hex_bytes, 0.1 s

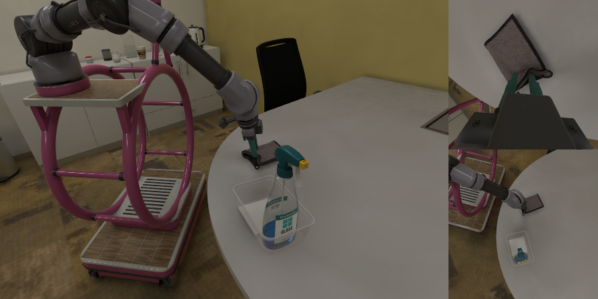R 87 471 769, 20 94 29, -17 33 -93, 24. Camera 515, -3 51 86, 100 5 0

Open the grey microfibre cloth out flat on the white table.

86D81781576776F658B2F
